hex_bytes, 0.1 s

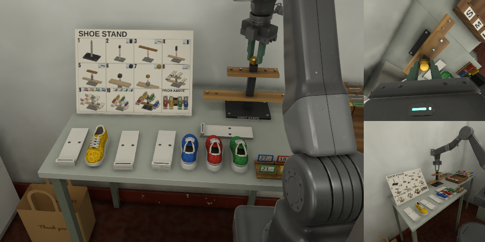R 244 476 993, 1 100 1, 63 0 -77, 28. Base. Camera 687, 0 60 80, 100 0 0

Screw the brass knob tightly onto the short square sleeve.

8008018008157F6A82D40800800800
